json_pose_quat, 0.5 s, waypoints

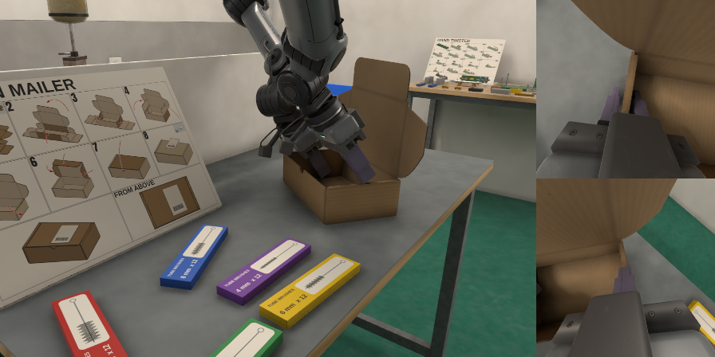R 490 -109 841, 59 2 -81, 19 -97 12, 0. L 452 118 777, 53 22 -82, 24 -97 -10, 24. Base. Camera 263 -841 1099, 6 94 -34, 100 -6 1
{"right": {"position": [0.490, -0.109, 0.841], "rotation": [0.028, 0.945, 0.111, 0.307], "gripper": 0.000}, "left": {"position": [0.452, 0.118, 0.777], "rotation": [0.085, -0.948, -0.099, -0.289], "gripper": 0.024}, "base": [0.000, 0.000, 0.000]}

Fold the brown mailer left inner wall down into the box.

{"right": {"position": [0.489, -0.110, 0.838], "rotation": [0.026, 0.945, 0.111, 0.305]}, "left": {"position": [0.453, 0.119, 0.768], "rotation": [0.105, -0.945, -0.101, -0.291], "gripper": 0.030}}
